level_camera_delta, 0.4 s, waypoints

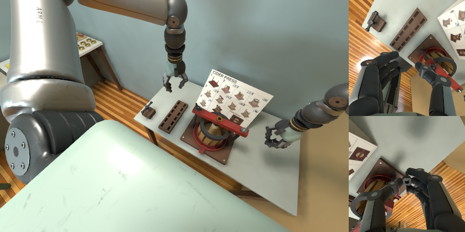R 469 545 202, 1 100 -3, 24 -3 -97, 15, tips 0 -17 143, 23 9 146, 0 16 146, -23 7 146. L 3 427 451, 1 100 0, 100 -1 10, 36, tips 0 28 145, 23 -26 147, 0 -26 146, -23 -25 146. Base. Camera 801, 0 85 53, 100 0 0

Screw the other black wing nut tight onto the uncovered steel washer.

R404447525497467500485t500535479i500480490m500481492r500479489 L499500500500500500499t500500499i500500500m500500500r500500500 B500500500
